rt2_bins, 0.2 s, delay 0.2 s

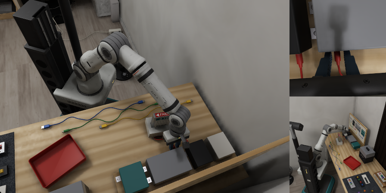R 632 -286 51, 15 -20 -97, -81 -59 0, 23. Base. Camera 499 -635 940, -7 55 -84, 96 26 9

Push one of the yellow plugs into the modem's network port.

0 127 132 143 120 124 132 203 128 128 128
